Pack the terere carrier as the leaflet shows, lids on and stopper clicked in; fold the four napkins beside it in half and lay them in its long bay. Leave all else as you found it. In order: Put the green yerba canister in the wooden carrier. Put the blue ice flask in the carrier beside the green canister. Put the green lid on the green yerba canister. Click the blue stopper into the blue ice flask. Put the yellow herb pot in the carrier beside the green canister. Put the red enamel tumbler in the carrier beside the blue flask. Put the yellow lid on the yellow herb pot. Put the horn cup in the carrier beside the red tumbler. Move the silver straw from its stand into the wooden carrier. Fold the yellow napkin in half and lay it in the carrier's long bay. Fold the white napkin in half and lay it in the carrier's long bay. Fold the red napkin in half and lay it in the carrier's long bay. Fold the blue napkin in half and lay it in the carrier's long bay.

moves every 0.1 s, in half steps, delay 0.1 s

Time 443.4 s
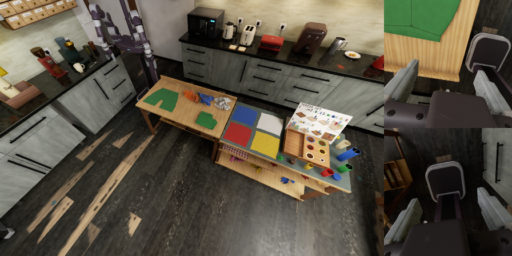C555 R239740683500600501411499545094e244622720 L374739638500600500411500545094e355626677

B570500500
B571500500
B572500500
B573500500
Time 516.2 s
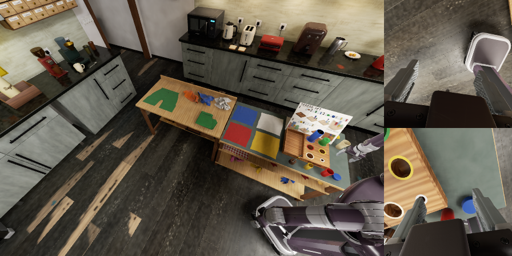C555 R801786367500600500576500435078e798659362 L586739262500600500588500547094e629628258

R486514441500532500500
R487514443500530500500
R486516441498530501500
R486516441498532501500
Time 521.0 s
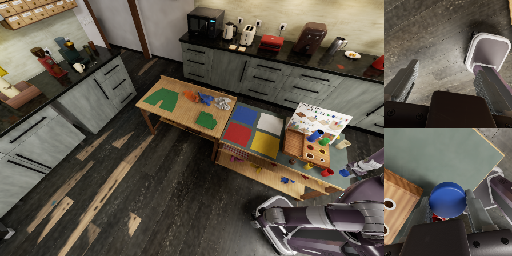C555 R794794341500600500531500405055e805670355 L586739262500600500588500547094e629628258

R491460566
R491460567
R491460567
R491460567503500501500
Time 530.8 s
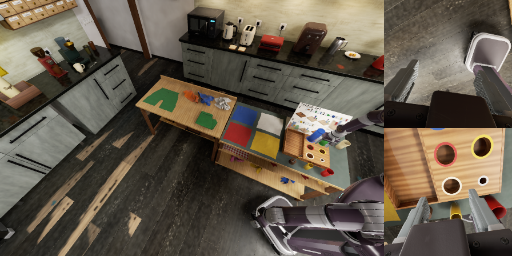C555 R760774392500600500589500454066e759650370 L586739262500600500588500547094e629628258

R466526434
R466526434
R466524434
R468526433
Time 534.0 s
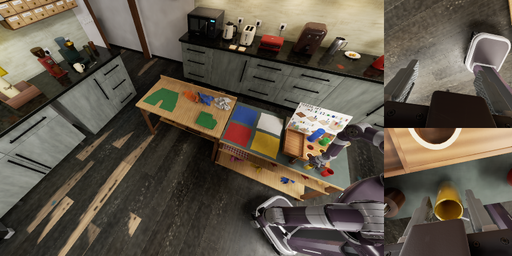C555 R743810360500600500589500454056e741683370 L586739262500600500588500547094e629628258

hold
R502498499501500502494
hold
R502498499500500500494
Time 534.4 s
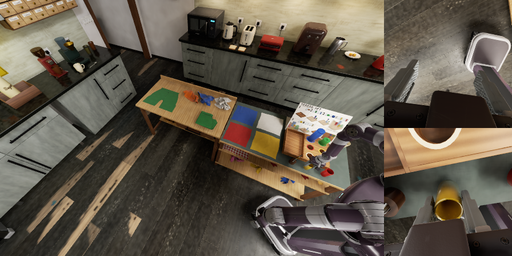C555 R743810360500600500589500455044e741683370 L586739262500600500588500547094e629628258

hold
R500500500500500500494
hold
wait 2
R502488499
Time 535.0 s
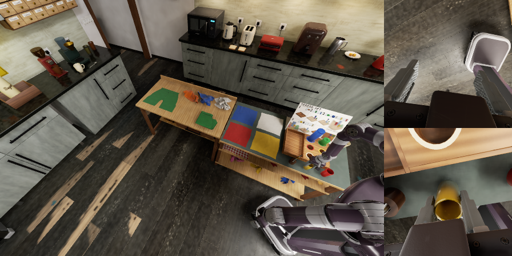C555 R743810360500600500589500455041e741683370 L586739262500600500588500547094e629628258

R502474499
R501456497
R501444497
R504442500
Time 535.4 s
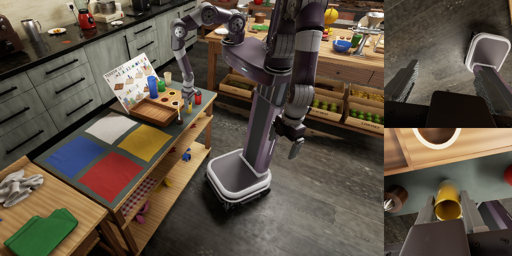C541 R494717557500600500550500586041e484590555 L584652394500600500457500591094e590540437

R497448512
R484460529
R470474546
R461484561
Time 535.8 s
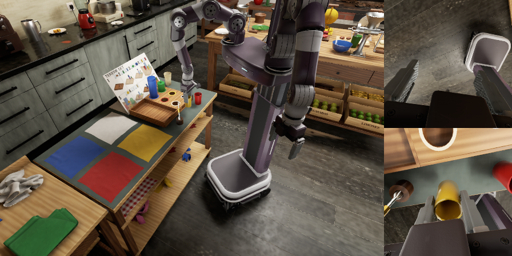C541 R492706559500600500550500586041e484580559 L584652394500600500457500590094e590540437

R457488567
R457490567
R460494563
R461498561
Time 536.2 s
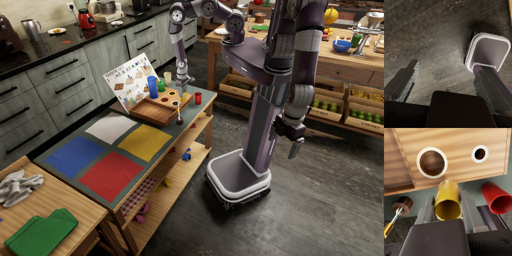C541 R484704572500600499550500586041e483576573 L584651394500600500457500591094e590540437

R462502558
R462502558
R464504557
R464504557
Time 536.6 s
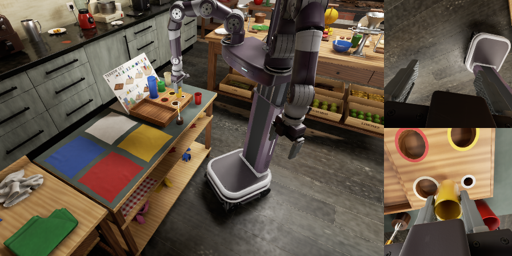C541 R475704585500600500550500587041e483577583 L584651394500600500457500590094e590540437

R464502557
R463502560
R466502557
R473502547
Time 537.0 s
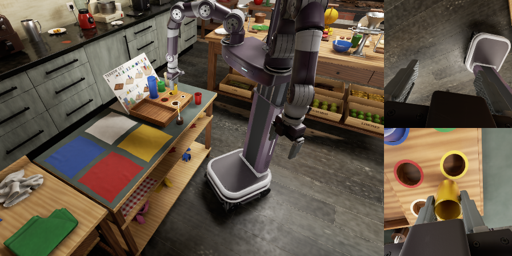C541 R467705597500600499550500587041e484580592 L584651394500600500457500591094e590540437

R481500532
R490498517
hold
hold
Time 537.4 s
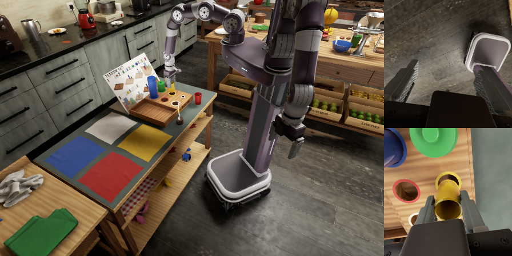C541 R463706604500600500550500586041e485583596 L584651394500600500457500590094e590540437

hold
hold
R503504501
R503510501
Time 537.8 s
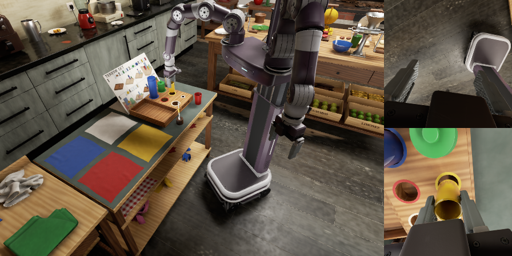C541 R463706604500600500550500586041e485583596 L584651394500600500457500590094e590540437

R501516502
R500520500
R502522499
R502522499
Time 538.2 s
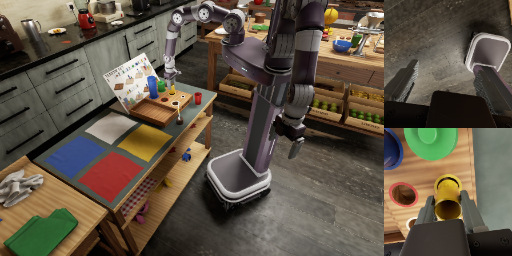C541 R463710604500600500550500586041e485587596 L584651394500600500457500591094e590540437

R503522501
R501522502
R503522501
R502522499
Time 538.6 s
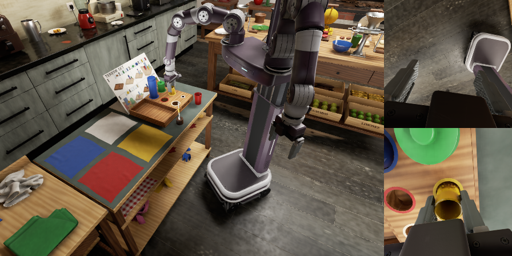C541 R463715605500600500550500586041e485592596 L584651394500600500457500590094e590540437

R502518499
R503512501
hold
hold
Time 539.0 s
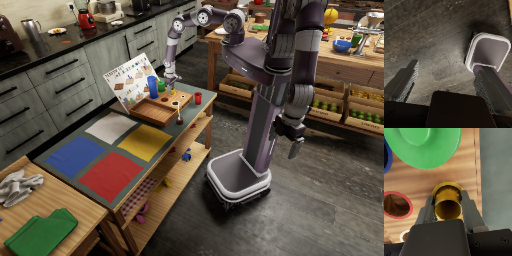C541 R463719605500600500550500586041e485596596 L584651394500600500457500590094e590540437

R502500499500500500521
hold
hold
hold
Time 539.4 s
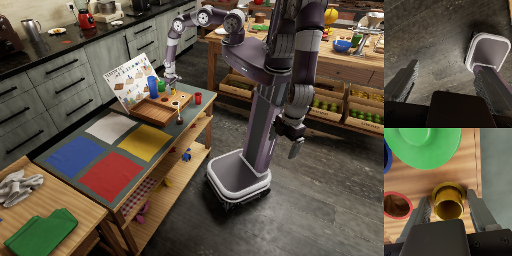C541 R463719604500600500550500586062e485597596 L584651394500600500457500590094e590540437

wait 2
R503488501
R503476501
R501464502
R504458498500500500516
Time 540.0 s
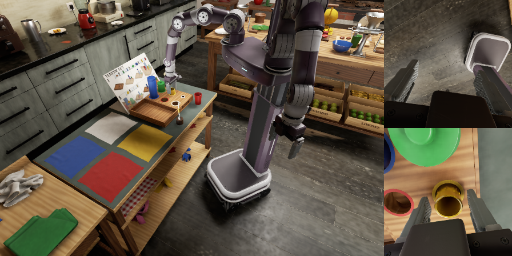C541 R463716605500600500550500586062e485594596 L584651394500600500457500590094e590540437

R510458498
R521462493
R540470487
R553478481
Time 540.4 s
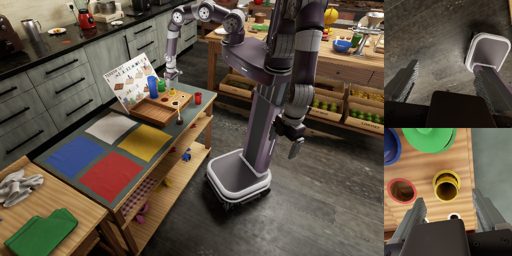C541 R466708603500600500550500586078e485585596 L584651394500600500457500590094e590540437

R565482478
R568484476
R571488477501500502500
R570494476502500504500
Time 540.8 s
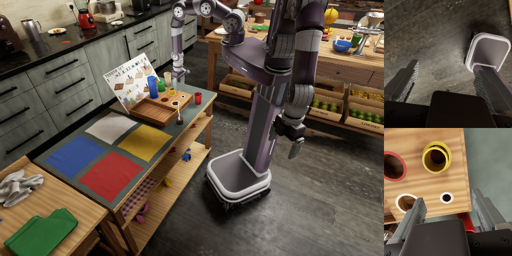C541 R479704599499600500550500586078e487578595 L584651394500600500457500590094e590540437

R568498476502500505500
R566502477505500507500
R566504477506500508500
R568506476507500510500
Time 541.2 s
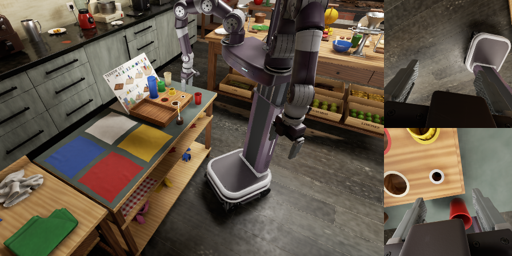C541 R493704593495600503550500586078e489577594 L584651394500600500457500590094e590540437

R568506476507500510500
R564504476507500510500
R553504481504500509500
R540504487503500507500
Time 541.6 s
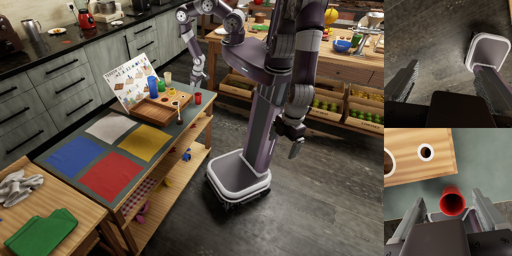C541 R507705588487599508550500586078e490583592 L584651394500600500457500590094e590540437

R521502493
R508500499
Re485506505
Re485508506
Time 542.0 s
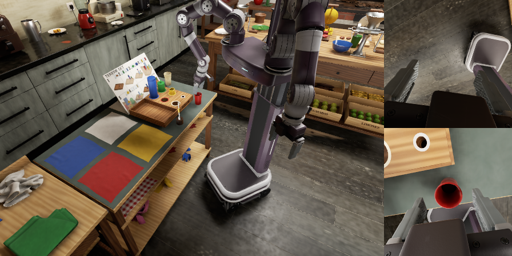C541 R510706587485598509550500586078e491586592 L584651394500600500457500591094e590540437

hold
hold
hold
R500518500
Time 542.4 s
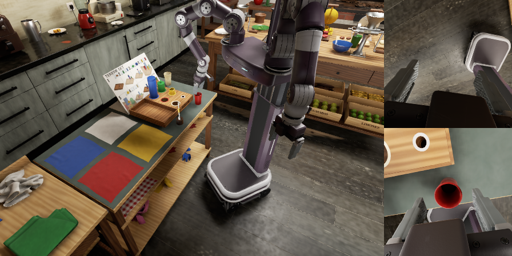C541 R510706587485598509550500586078e490587593 L584651394500600500457500590094e590540437

R498538501
R497546503
R495546504
R497546503
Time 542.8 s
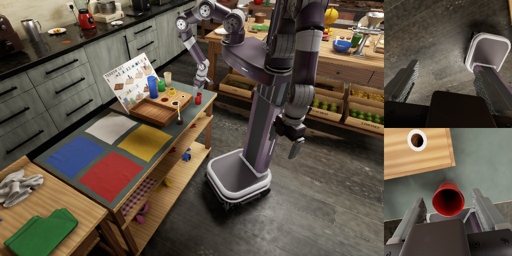C541 R510714587485598509550500586078e490594592 L584651394500600500457500591094e590540437

R498542501
R500524500
hold
R503500501
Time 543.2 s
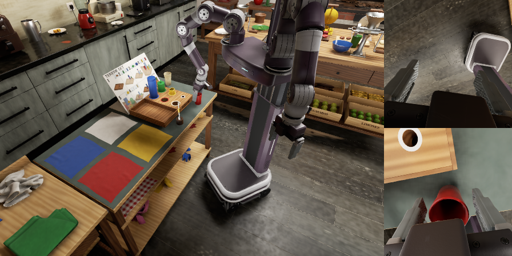C541 R509721588485598509550500586078e490601592 L584651394500600500457500590094e590540437

hold
R501498502500500500494
R500498500
R500498500500500500494
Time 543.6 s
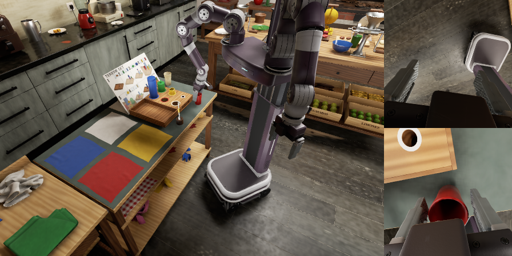C541 R509721588485598509550500586072e491602592 L584651394500600500457500590094e590540437

hold
R503500501500500500494
R503500501
R501498502500500500494
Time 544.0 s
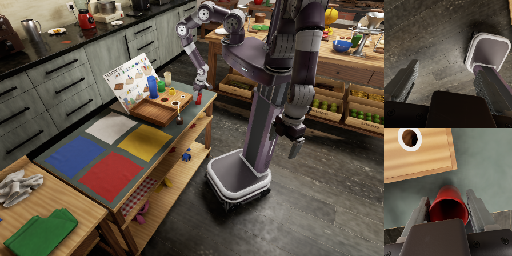C541 R509721588485598509550500586060e491601592 L584651394500600500457500590094e590540437

R500498500
R500500500500500500494
hold
hold
hold
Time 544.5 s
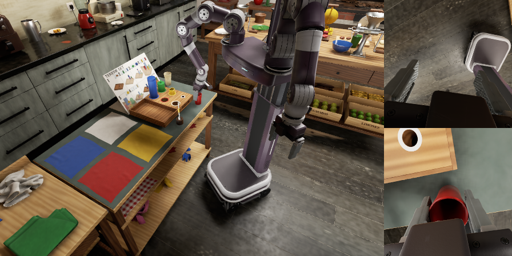C541 R509721588485598509550500586053e490601592 L584651394500600500457500590094e590540437

R503488501
R503474501
R500458500
R500448500
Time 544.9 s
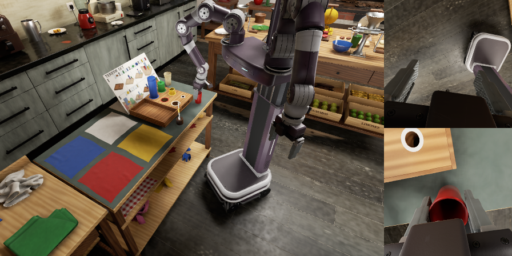C541 R509718588485598509550500586053e490599592 L584651394500600500457500590094e590540437

R500444500
R496446500
R479458496
R461470491
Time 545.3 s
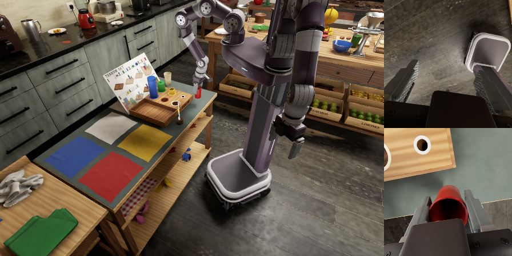C541 R508706587485598509550500586053e489588592 L584651394500600500457500590094e590540437

R443482486
R431490482
R424492481498500501500
R426492480
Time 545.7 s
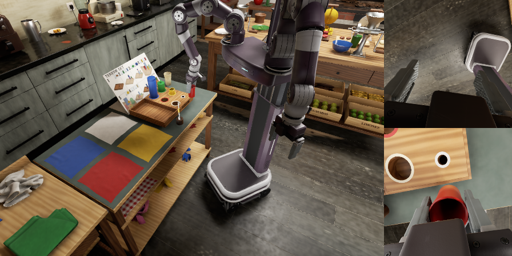C541 R495703584485598509550499586053e486580584 L584651394500600500457500590094e590540437

R427492482
R427492484
R426494491
R427496497
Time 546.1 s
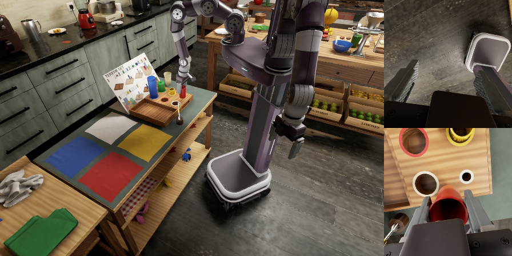C541 R479702581485599509551500586053e484576576 L584651394500600500457500591094e590540437

R426498502
R425500504
R426502506
R432502508
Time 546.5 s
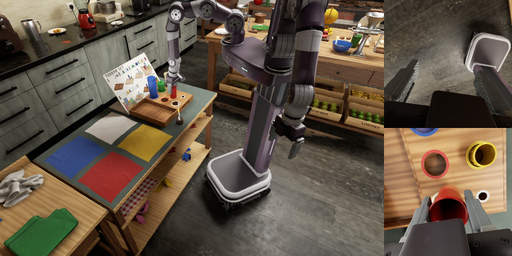C541 R463702581485599509550500586053e482576575 L584651394500600500457500591094e590540437

R443506510
R455508513
R464506514
R474504511
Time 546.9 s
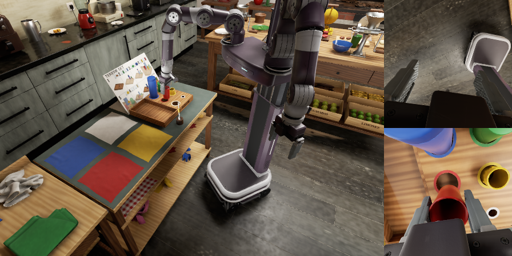C541 R452704583485598508550500586053e479580576 L584651394500600500457500591094e590540437

R485502506 Le500500500
hold
hold
hold
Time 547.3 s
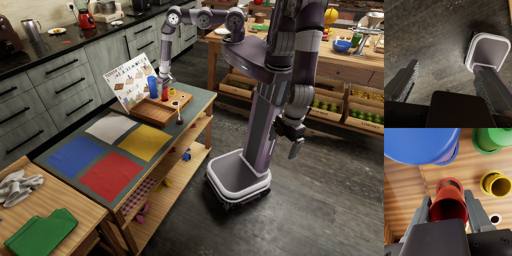C541 R449705584484598509550500586053e478582577 L584652394500600500457500590094e590540437

hold
R503502501
R503506501
R501510502
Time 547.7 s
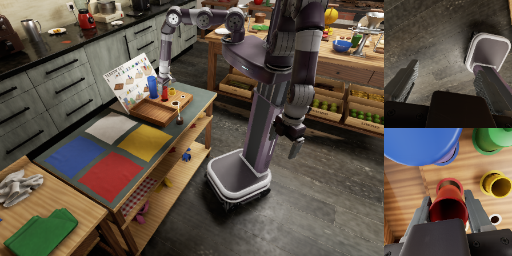C541 R449706584485598509550500586053e478582577 L584651394500600500457500590094e590540437

R499512503
R501514502
R501516502
R501516502
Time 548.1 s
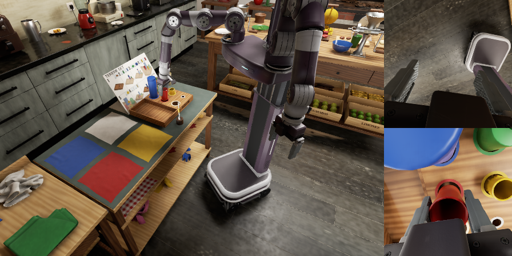C541 R449709584485599509550500586053e478585577 L584651394500600500457500590094e590540437

R501516502
R503516501
R502516499
R500516500
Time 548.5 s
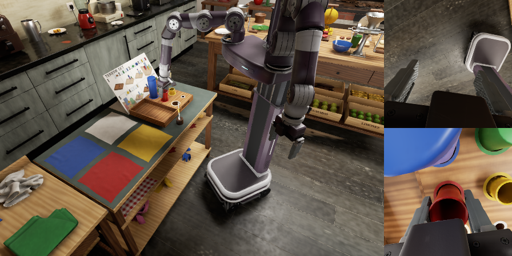C541 R449713584485599509550500586053e478589577 L584651394500600500457500590094e590540437

R503516501
R503516501
R502516499
R502512499
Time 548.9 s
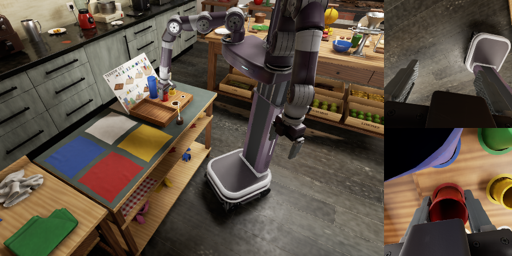C541 R449717584485598509550500586053e479593577 L584651394500600500457500590094e590540437

R503508501
hold
hold
hold
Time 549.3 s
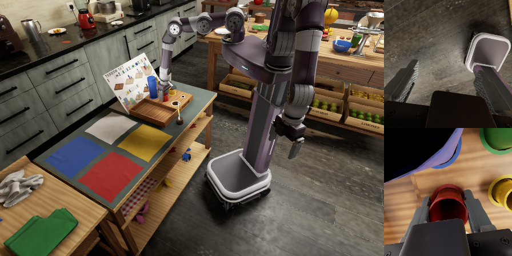C541 R449718584485598509550500586053e479595577 L584651394500600500457500590094e590540437

R502498499500500500517
hold
hold
R503498501
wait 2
R503488501
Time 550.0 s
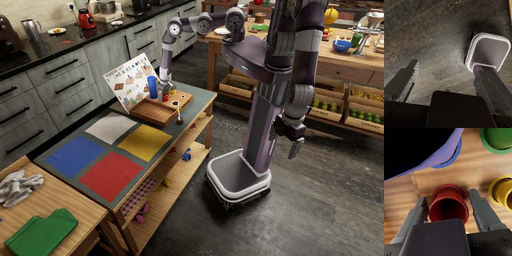C541 R449718584485598509550500586070e479595577 L584651394500600500457500590094e590540437

R504474498
R507460497
R510452498
R512448501
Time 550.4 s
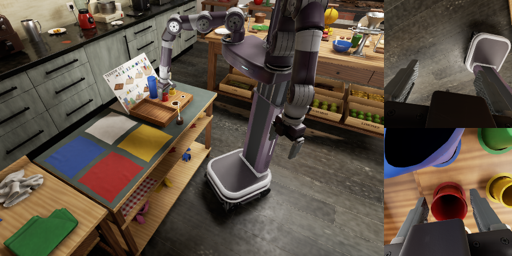C541 R449714584485599509550500586070e478590577 L584651394500600500457500590094e590540437

R515448504500500500494
R521450517
R527454532
R533458549500500500494e514456537
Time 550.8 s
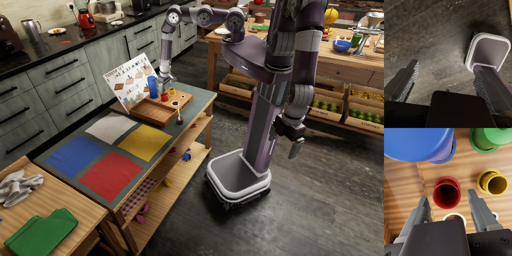C541 R451703585485599509550500586064e479579578 L584652394500600500457500590094e590540437

R537460558
R538462562500500500494
R538462562
R534466557501496502494
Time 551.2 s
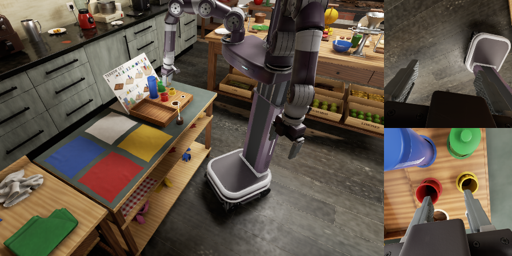C541 R457694596485599509550500587052e484570587 L584651394500600500457500590094e590540437

R527470551501492502500
R519478542502484504500
R511484535501478506500
R508486527501474508500
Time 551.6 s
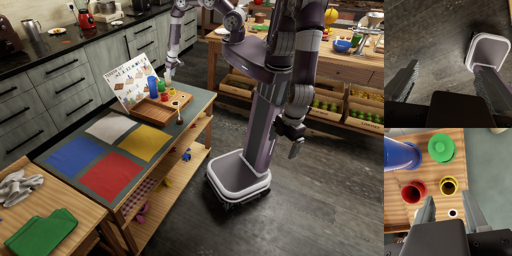C541 R462688607482598508544501590046e492565594 L584651394500600500457500590094e590540437

R507486525501472508500
R504488524501470508497
R503490523501470508497
R503490523501472508500
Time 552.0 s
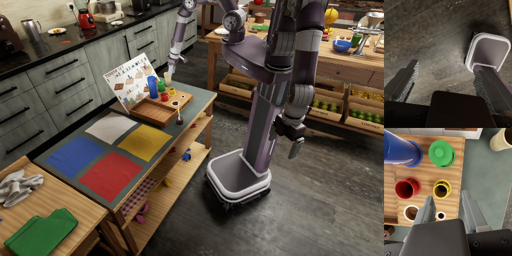C541 R463686613475597504525502597043e504568596 L584651394500600500457500590094e590540437

R503490523500472509500
R503488523500470509500
R504488524501470508500
R502488525501472508500
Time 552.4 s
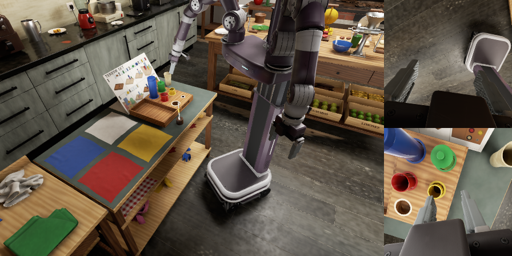C541 R464684617469595498503503600043e513571598 L584651394500600500457500591094e590540437

R502490523501472508500e518510516
R502488523500470509500
R503488523500470509500
R503490523501472508500
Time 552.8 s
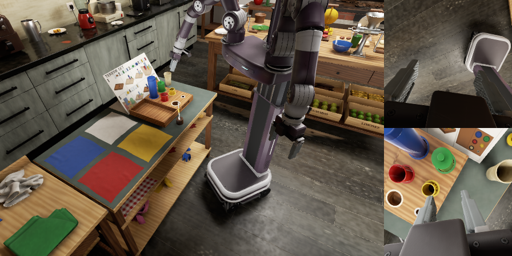C541 R464682622465593491481502598043e517573601 L584652394500600500457500590094e590540437

R504490520501472506500
R503490516501478506500
R503492512500484504500
R503496507499492503500
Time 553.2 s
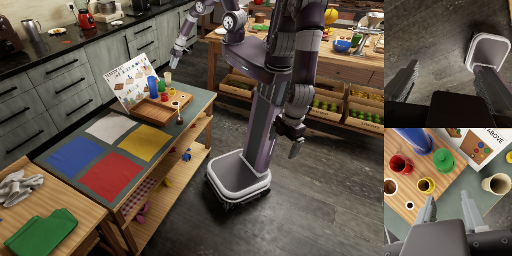C541 R464680626462591484462500592043e520575604 L584651394500600500457500590094e590540437

hold
hold
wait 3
R499498498
hold
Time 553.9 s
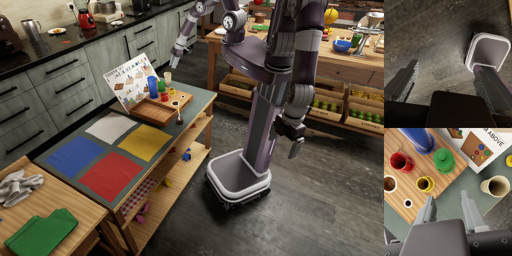C541 R464679627462591482458500591043e520576605 L584651394500600500457500590094e590540437

hold
R502498499
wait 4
B499500501
B495498507
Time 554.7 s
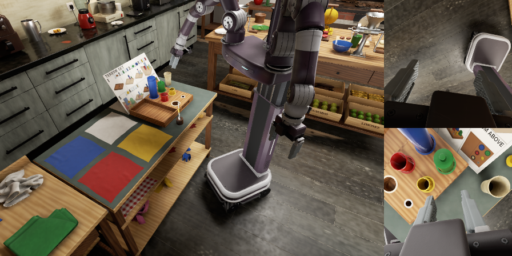C541 R464679627462591482459500591043e520576605 L584651394500600500457500590094e590540437

B485495518
B474492532
B464488544
B456484555
